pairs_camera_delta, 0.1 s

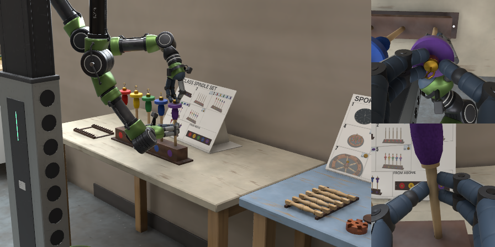R -48 14 2209, 71 -18 68, 71 18 -68, 6, tips 0 -12 145, 12 12 146, -12 12 146. L -42 -100 2181, -3 96 29, 60 25 -76, 12, tips 0 15 144, 12 -13 145, -12 -15 146. Base. Camera 740, 0 -96 -26

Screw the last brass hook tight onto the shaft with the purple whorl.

R: position x=-1 y=+1 z=+0 rotation rx=+0.0 ry=+5.3 rz=+1.2 grip=-6 thumb thumb_x=+0 thumb_y=+13 thumb_z=-6 index index_x=+0 index_y=-9 index_z=-3 middle middle_x=+0 middle_y=-11 middle_z=-4 | L: position x=+1 y=+0 z=+0 rotation rx=+0.0 ry=-21.7 rz=-6.4 grip=-1 thumb thumb_x=+0 thumb_y=+1 thumb_z=+1 index index_x=+0 index_y=+0 index_z=+1 middle middle_x=+0 middle_y=+2 middle_z=+1 | base forward=+0 left=+0 turn_left=+0.0
